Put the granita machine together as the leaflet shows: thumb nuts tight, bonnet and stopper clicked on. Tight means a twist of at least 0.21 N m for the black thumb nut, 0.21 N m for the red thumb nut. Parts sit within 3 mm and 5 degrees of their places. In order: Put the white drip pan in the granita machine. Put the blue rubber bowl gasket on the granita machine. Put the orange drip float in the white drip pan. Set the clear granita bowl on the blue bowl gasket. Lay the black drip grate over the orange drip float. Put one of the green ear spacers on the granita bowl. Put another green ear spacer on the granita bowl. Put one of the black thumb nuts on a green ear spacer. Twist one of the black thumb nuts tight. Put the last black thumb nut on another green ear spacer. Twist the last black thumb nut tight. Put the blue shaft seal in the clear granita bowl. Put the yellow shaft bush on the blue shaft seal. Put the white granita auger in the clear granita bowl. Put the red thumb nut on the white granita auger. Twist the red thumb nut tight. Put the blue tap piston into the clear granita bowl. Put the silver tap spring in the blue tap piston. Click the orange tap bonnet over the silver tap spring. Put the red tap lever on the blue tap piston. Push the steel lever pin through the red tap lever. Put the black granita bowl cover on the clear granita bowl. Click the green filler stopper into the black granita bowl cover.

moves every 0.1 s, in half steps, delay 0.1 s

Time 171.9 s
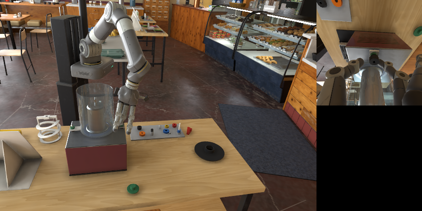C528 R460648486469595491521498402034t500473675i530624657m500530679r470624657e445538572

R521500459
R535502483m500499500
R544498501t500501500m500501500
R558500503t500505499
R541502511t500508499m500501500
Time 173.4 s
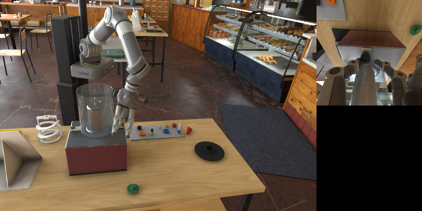C528 R461648480468594492520499402032t500469676i530624657m500524678r470624657e445542568

R557502502t500505499
R540502509t500507499
R508502537t500509498
R479500544t500505499
R465498520t500501500
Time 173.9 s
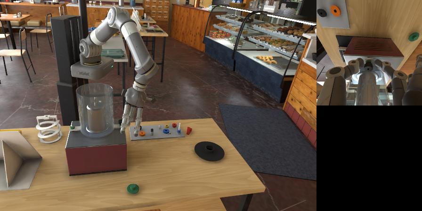C528 R469648486469595492521498402029t500473676i530624657m500525678r470624657e449544571

R458500497t500499500
R446502496
R460500488m500493499e482496486
R492498463m500491498e493524468
R520500457m500497499
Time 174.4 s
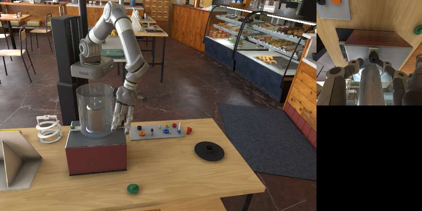C528 R459647484469595491521498402030t500473676i530624657m500526678r470624657e444538571

R534502482
R542498503m500501500
R558500503m500501501
R547502512t500507499
R515502539t500511498
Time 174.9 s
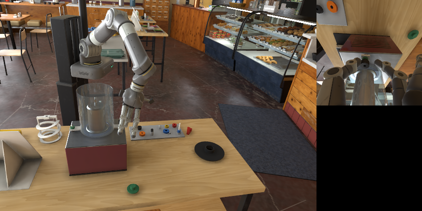C528 R469648481469595492521499402036t500466677i530624657m500525678r470624657e447546567

R479500544t500505499
R462496517t500501500
R458500497t500499500
R444502496
R448500485m500495499
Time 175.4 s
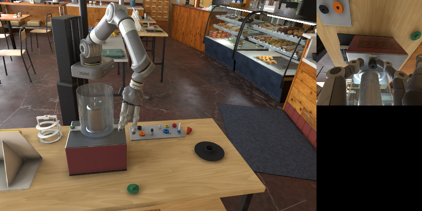C528 R465648487470595491522498403036t500473676i530624657m500532679r470624657e446539572

R478500459m500490498
R520500457
R538502483m500499500
R545498503m500501500
R558500503t500504499
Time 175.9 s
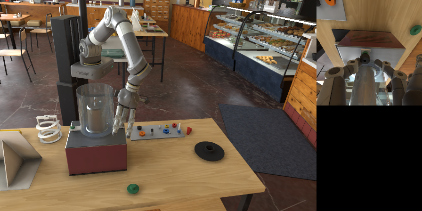C528 R463648480468594492520499402034t500467677i530624657m500525678r470624657e445543568

R553502507t500508498
R526500518t500512498
R493498523500494500500
R484496512500480497500t500501500
R487498503500466497500
